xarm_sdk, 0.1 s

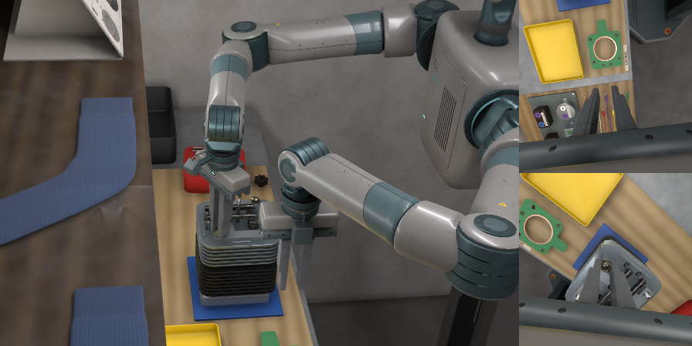R 587 52 236, 0 1 -100, 49 -87 -1, 16. L 496 337 340, 0 0 -100, -100 0 0, 22. Base. Camera 796 1455 1394, -16 -80 -58, -99 15 6
right.set_servo_cartesian([587.4, 51.9, 235.9, -179.5, 0.0, 29.1])
right.set_gripper_position(107)
left.set_servo_cartesian([496.1, 337.2, 339.7, -179.8, 0.1, -90.2])
left.set_gripper_position(145)
base.move(0.0, 0.0, 0.0)

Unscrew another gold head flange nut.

right.set_servo_cartesian([586.8, 52.0, 235.7, -179.3, -0.1, 68.1])
right.set_gripper_position(0)
left.set_servo_cartesian([495.9, 337.1, 339.9, -179.8, 0.1, -90.2])
